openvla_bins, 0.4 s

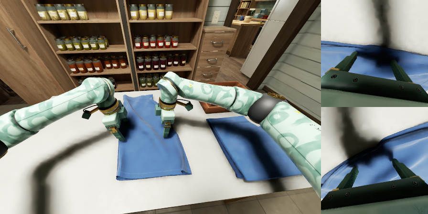R 16 83 501, -9 74 67, 10 68 -73, 99. L -167 96 484, 15 72 68, -9 -67 73, 96. Base. Head -6 43. Camera 436, 0 -73 -68

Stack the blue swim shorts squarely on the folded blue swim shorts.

128 135 132 128 128 128 229 129 134 134 128 128 128 223 128 128 128 128 128
